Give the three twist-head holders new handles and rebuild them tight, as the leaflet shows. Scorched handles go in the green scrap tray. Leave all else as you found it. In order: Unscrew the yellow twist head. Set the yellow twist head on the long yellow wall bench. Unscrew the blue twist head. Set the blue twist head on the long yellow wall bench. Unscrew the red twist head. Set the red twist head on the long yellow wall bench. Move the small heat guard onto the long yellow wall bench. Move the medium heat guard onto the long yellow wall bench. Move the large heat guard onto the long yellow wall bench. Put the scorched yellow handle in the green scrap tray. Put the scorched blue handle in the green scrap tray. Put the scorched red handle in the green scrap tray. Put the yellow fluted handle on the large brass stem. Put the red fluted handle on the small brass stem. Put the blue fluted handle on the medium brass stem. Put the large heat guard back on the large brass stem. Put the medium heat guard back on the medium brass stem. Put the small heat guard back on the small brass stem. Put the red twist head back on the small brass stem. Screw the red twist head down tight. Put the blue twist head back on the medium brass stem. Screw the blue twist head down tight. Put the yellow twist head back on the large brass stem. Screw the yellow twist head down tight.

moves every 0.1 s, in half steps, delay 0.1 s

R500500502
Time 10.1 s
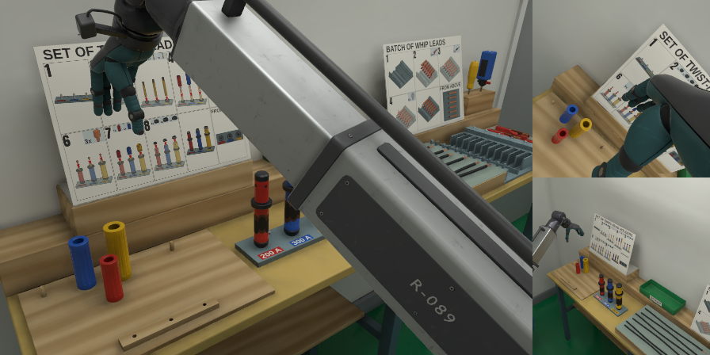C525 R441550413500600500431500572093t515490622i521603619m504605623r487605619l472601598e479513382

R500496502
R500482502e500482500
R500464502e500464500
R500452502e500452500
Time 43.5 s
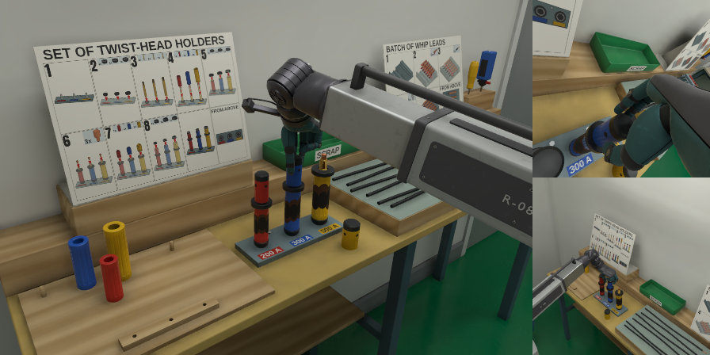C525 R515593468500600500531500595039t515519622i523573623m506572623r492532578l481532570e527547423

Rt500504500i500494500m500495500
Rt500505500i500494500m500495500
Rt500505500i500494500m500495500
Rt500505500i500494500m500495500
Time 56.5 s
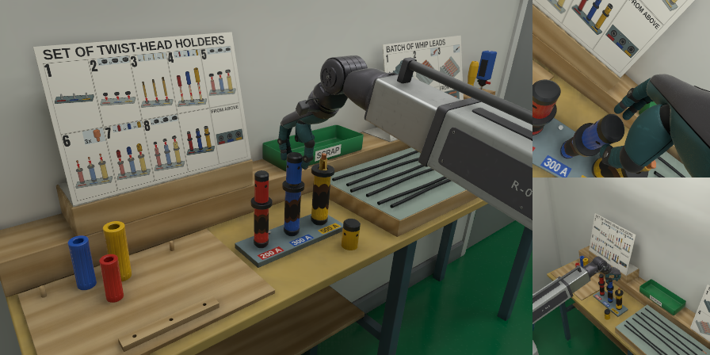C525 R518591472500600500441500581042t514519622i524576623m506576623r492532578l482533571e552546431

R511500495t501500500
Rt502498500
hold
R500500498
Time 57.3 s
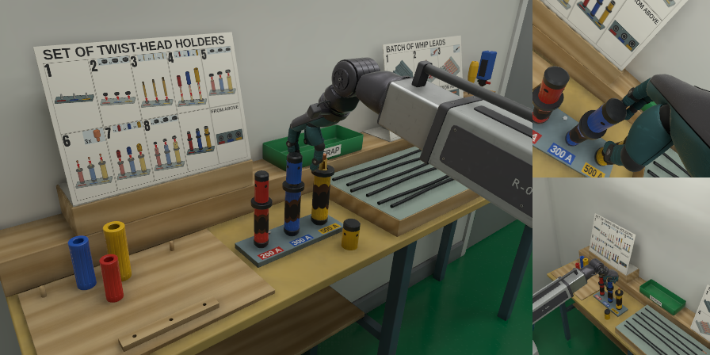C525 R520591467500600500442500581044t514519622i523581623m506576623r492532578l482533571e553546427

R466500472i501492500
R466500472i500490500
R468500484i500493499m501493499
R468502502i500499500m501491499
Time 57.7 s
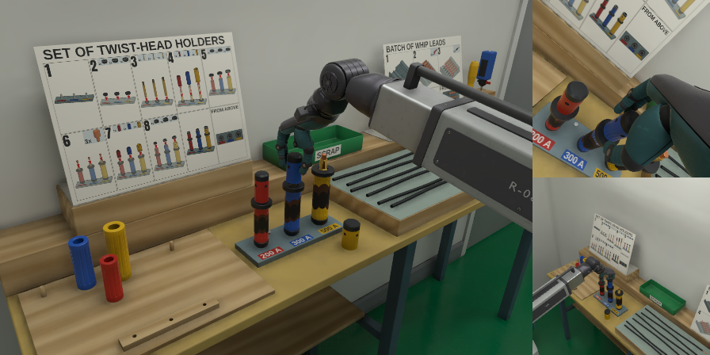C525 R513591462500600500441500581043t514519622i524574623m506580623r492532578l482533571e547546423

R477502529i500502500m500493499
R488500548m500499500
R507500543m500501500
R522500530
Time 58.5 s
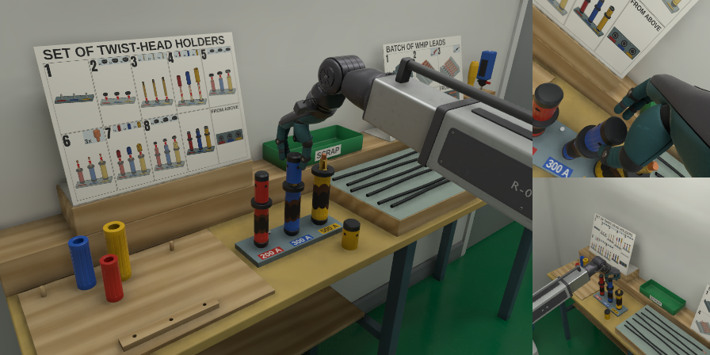C525 R516591472500600499441500581047t517514623i524576623m507576623r492532578l482533571e548546432

R529500474t498505499
R506500469t501500500
R484500472t502498500
R470500473
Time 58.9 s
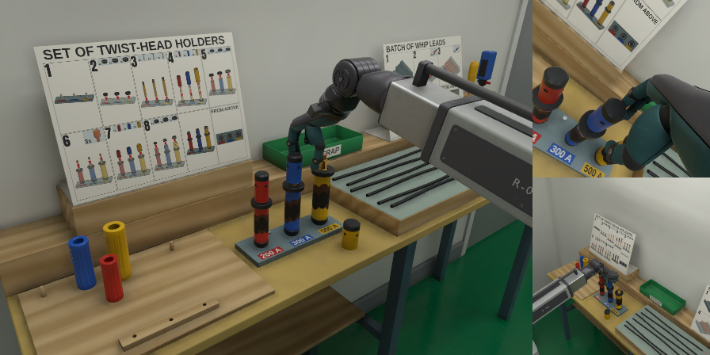C525 R520591467500600500442500581043t513520622i523581623m507576623r492532578l482533571e553546427

R466500472t501499500i501492500
R466500472i500491500
R466502484i499493500
R466502500i500499500m501491499
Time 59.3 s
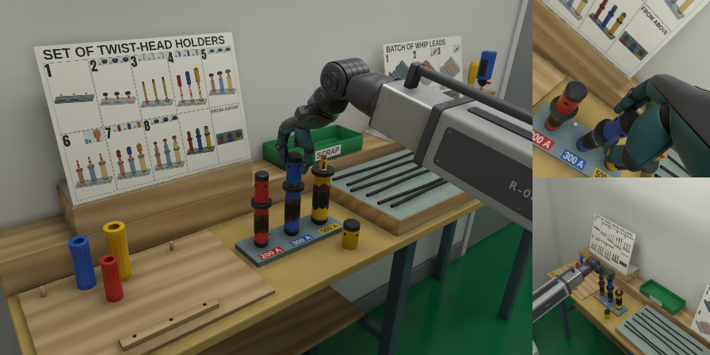C525 R514591462500600500441500581045t514519622i524575623m506582623r492532578l482533571e548546423

R475500527i500501500m500493499
R490500548i500502500m500499500
R507500543
R522500530i500501500
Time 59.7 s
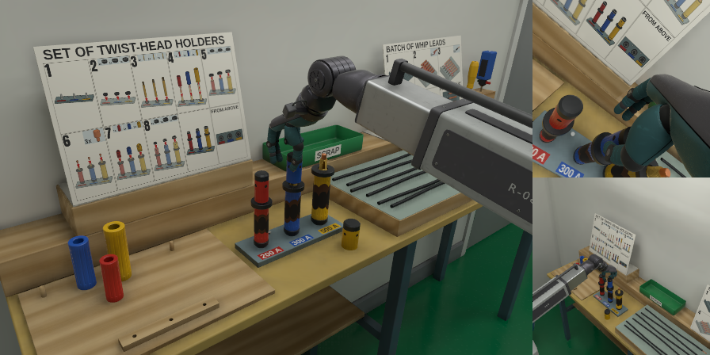C525 R510591468500600499441501581042t515518622i524575623m507575622r492532578l482533571e544546428

R529500525m500501500
R533500524t494504500
R541500509t492508499
R545502490t493510499
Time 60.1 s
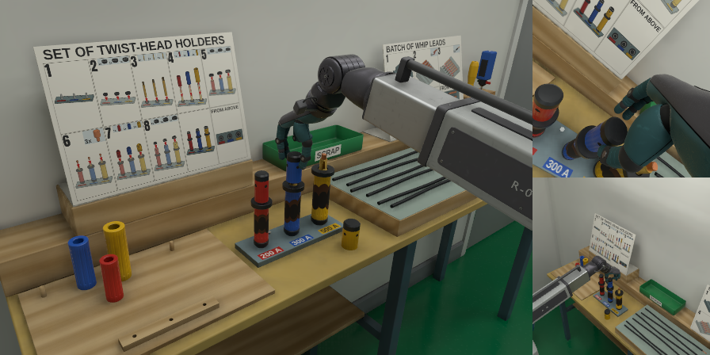C525 R517591472500600500441500581044t515517622i524576623m507576623r492532578l482533571e550546432

R531500474t498505499
R506500469t501500500
R482500472t502498500
R470500473
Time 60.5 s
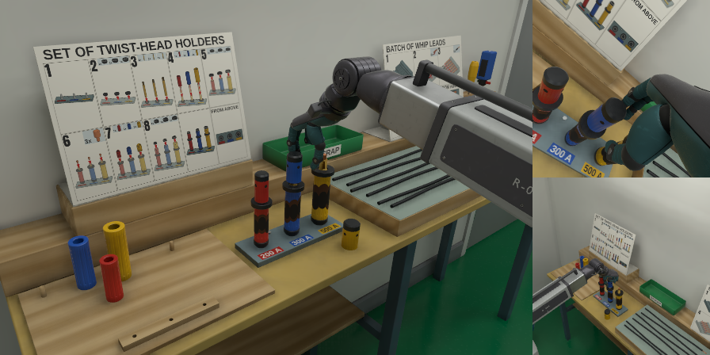C525 R520591467500600500442500581044t514520622i523582623m507576623r492532578l482533571e553546426

R466500472i501492500
R466500472i500491500
R466502484i500492500m501493499
R466502500i500499500m500491499
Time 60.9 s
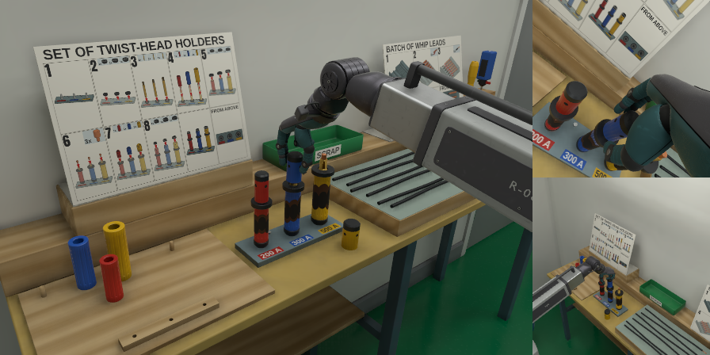C525 R514591462500600500441500581043t514519622i524575623m506579623r492532578l482533571e548546423

R475500529i500502500m500497500
R490500548m500501500
R507500543
R522500530
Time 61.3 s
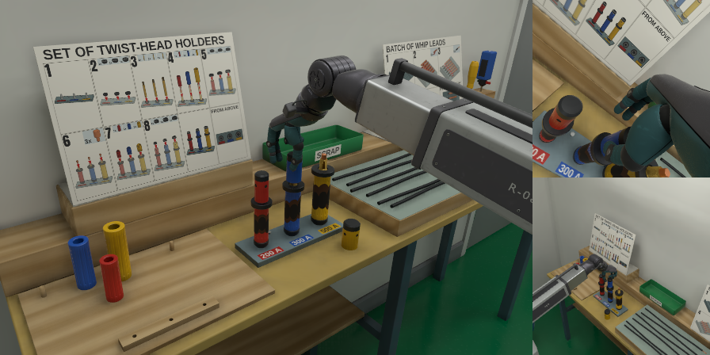C525 R510591468500600499441501581042t515519622i524576623m506575623r492532578l482533571e544546428

R529500523
R533502522
R539502507t498504500
R543500489t499504500
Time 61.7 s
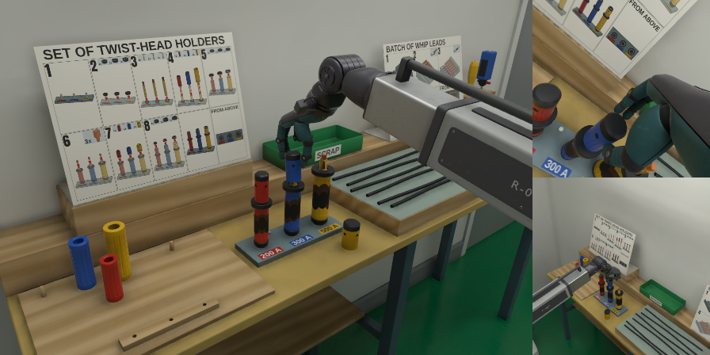C525 R516591472500600500441500581044t515517622i524576623m507576623r492532578l482533571e548546432

R531498486t500501500
R511500495
hold
hold
R497500488
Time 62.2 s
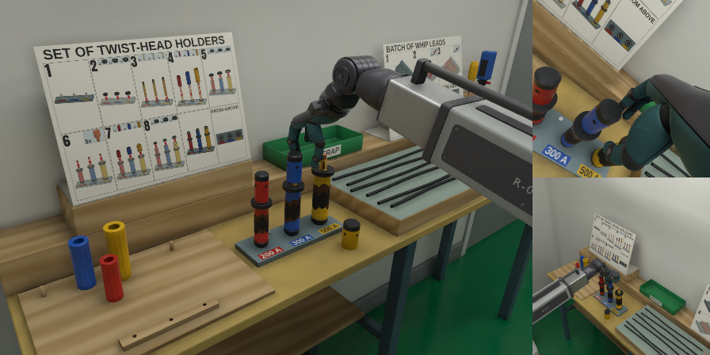C525 R521591470500600500441500581042t514519622i524576623m507576623r492532578l482533571e554546430

R493500475
R484500470
R475500479
R472500499
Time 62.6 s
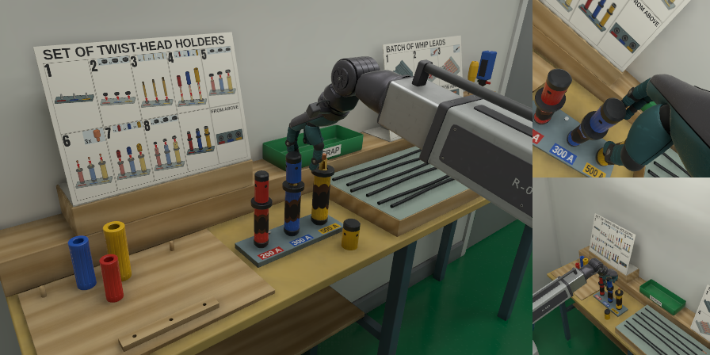C525 R519591466500600500441500581044t514519622i524581623m507576623r492532578l482533571e551546425

R476500517i500495500
R486502520500500500500m500499500
Ri500499500
R498500502i500501500
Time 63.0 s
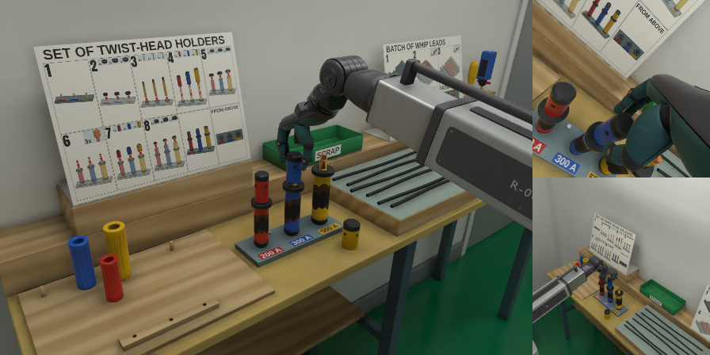C525 R515591468500600500441500581042t514519622i524575623m507577623r492532578l482533571e548546428

hold
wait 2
Rt501503500i500497500m500497500
Rt501505500i500495500m500496500
Rm500496500
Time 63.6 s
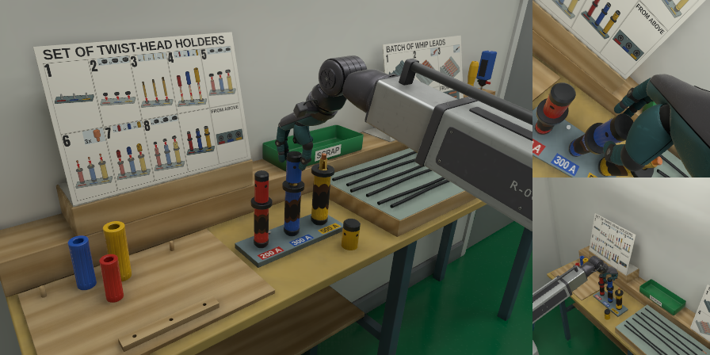C525 R514591468500600500441500581039t515521622i524575623m506575623r492532578l482533571e548546428

Rt500504500i500495500m500496500
Rt500504500i500495500m500496500
Rt500504500i500495500m500496500
Rt500499500i500495500m500496500
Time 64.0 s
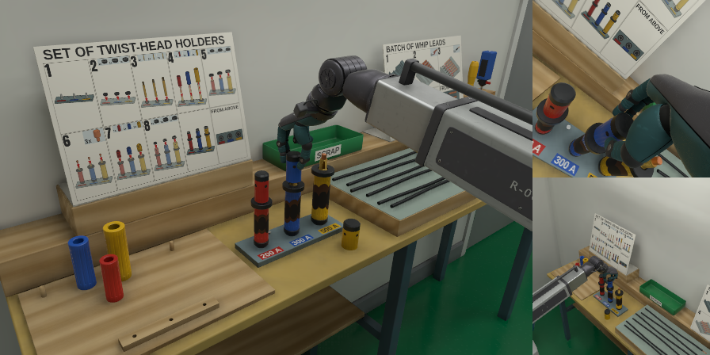C525 R514591468500600500441500581030t515525622i524568623m506570623r492532578l482533571e548546428

Rt500503499i499499500m500499500
Rt501512497i499496499m500496499r500499497l501499498
Rt502520494i499494498m499494497r500499496l501499496
R500500502500486500500t502521494i499491498m499491497r500499496
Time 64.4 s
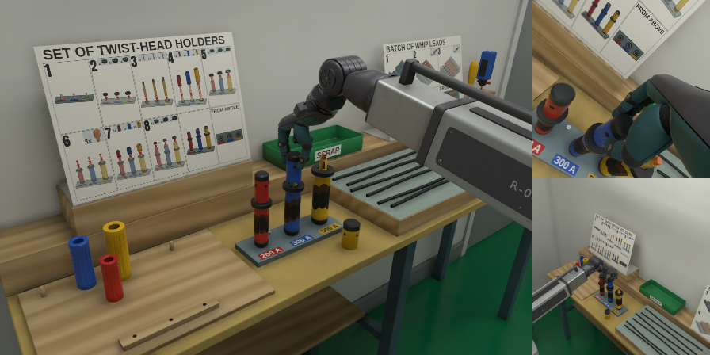C525 R514591468500600500441500581028t515525622i524567623m507569623r492531578l482532570e548546428

R500500502500460500500i499489498m499489497r500499496l502499496
R502498502500436500500m500489497r500499496l502500496
R502498500500422500500r500499496l501500496
R500498500498416500500m500490496r500499496l501499496
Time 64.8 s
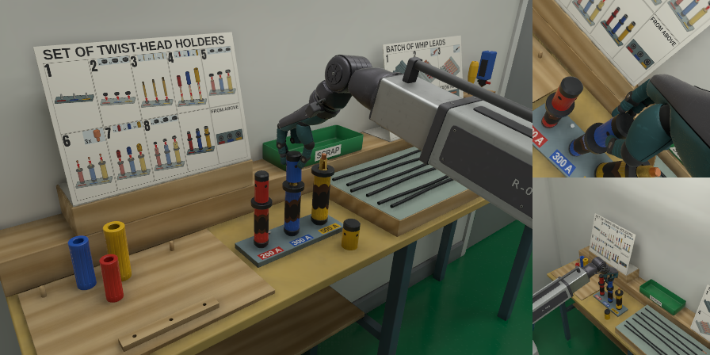C525 R514591467500600500423500563025t515527622i524566623m506568623r492530573l483531565e551546432

R500498502498414500500r500499496l500499496
R500498502498432500500t502519493r500499496l500500496
R500498502498464502500r500499496
Rr500500496l500501498
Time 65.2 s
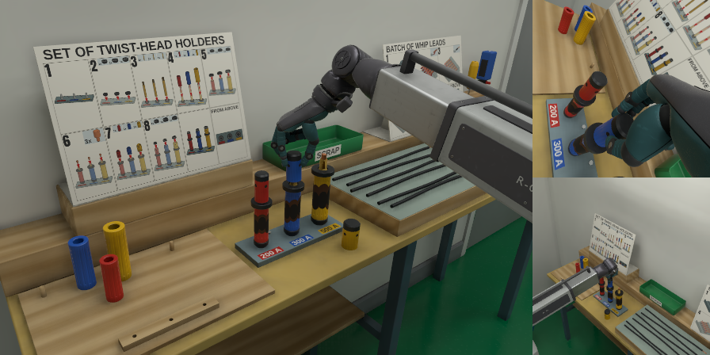C525 R515590467501600501401501512025t515527622i524566623m506568623r492529568l483530559e554545446

R500498502500500500500
hold
Rr499500497l501500500
R500484500
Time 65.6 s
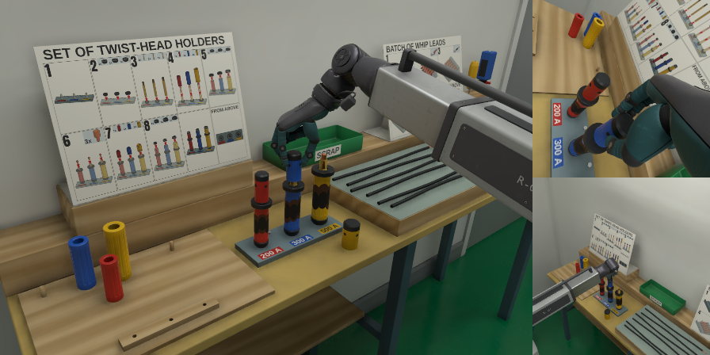C525 R515590467500600500400500507025t515527622i524566623m506568623r492529565l483531557e554545448

R500456500
R503442496
R510448485
R524478467500504500500
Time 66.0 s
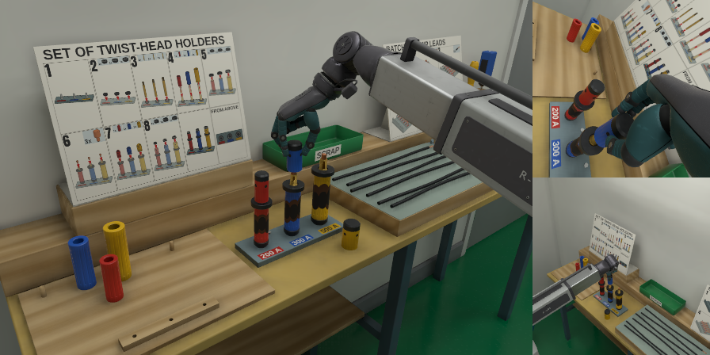C525 R515583467500600501400500507025t515527622i524566623m506568623r492528564l483531556e554539447

R540518447500508500500
R548558436498508500500
R548586436498508500500
R540598447500506498500
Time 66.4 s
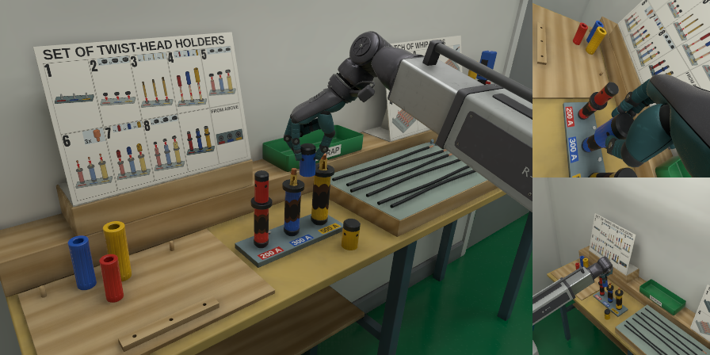C525 R522585457500600501401500512025t515527622i524566623m506568623r492528564l483531556e562541436

R528602462500504498500
R515602476
R510600487500502500500
R507592491
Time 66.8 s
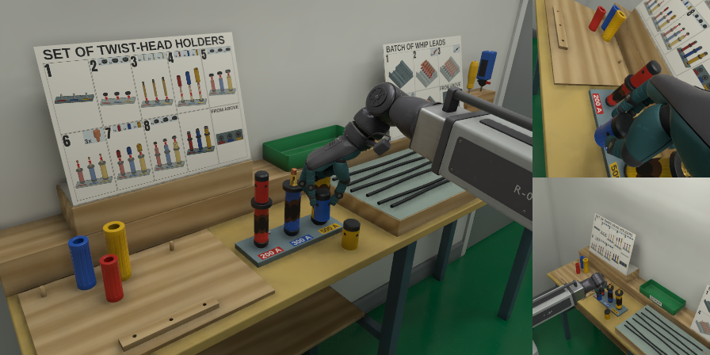C525 R529609447500600500401500515025t515527622i524566623m506568623r492528564l483531556e569564425

R503582496
R500562500
R500542500
R500528500
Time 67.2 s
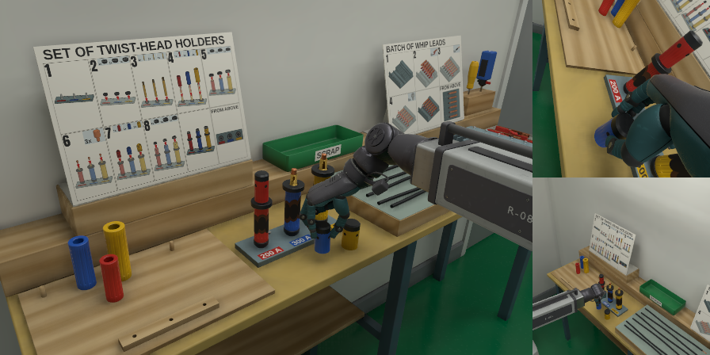C525 R530624447500600500401500516025t515527622i524566623m506568623r492528564l483531556e569573424

R500522500
R500516502
hold
hold
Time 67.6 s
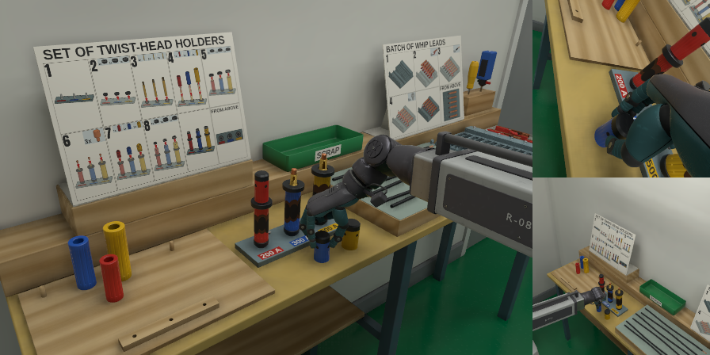C525 R530629446500600500401500516025t515527622i524566623m506568623r492528564l483531556e569577424

hold
Rt501510498i499495499m500495499r500500499
R498502502t500501500i500501500m500501500r500500499l500500499
Rt500499500r499500500l499500500
Ri500501500m500501500r499500500l500500501
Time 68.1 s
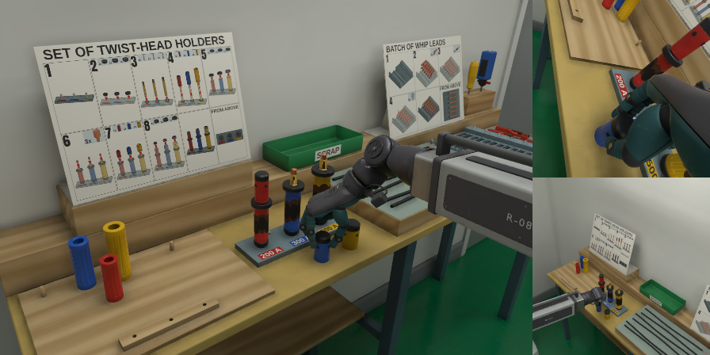C525 R530629447500600501401500516027t515525622i524566623m506568623r492528564l483531556e569577424

Rt500500499i500501500m500501500r500500501l501500501
R500496500t500500499r501500500l501500500
R500468500t500496500i500505500m500505500l501500501
R498436502500502500500t500491500i500510500m500508500r500500504l500500506
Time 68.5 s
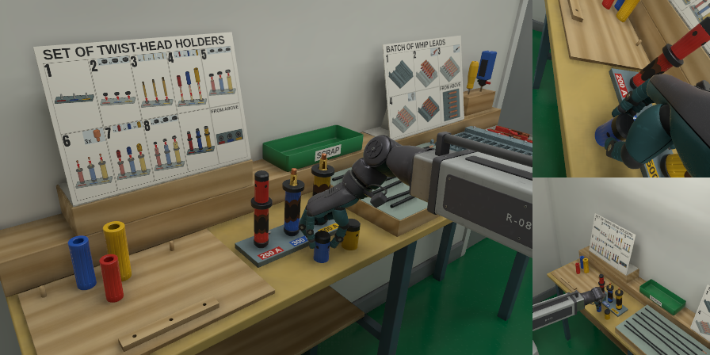C525 R530628446500600500401500516031t515524621i524568623m506570623r492528565l483531556e569575424

R493406505500510500500i500510500m500508500r499502509l500499507
R487390506500520500500t500496500l500501507
R471386510498542500500i499503500r500501505l500501504
R457392513500562500500r500501503
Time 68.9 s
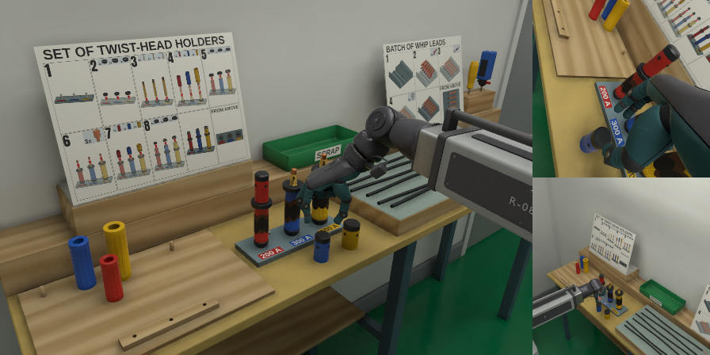C525 R528608447500600501403500526048t515516622i524578623m506579623r491530573l483531564e566558421

R447414515500576500500r500501503l500500502
R443436515500582500500r500501503l500501506
R442456517502584502500
R442466517502586502500
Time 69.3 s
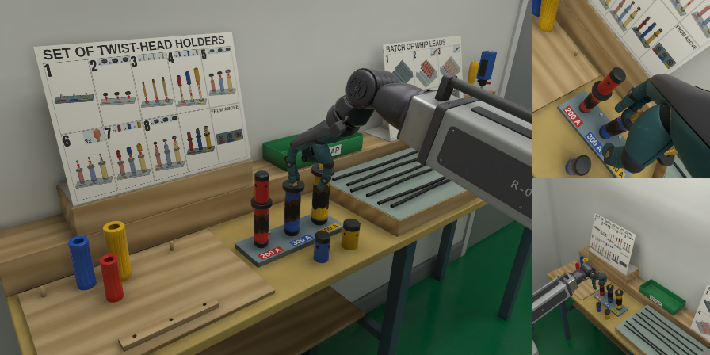C525 R519592449501600499426501567048t515516622i523579623m506579623r492531576l482531567e556548414

R442476517502586500500
R442482519502584500500
R444486519502584500500
R446490517502580500500
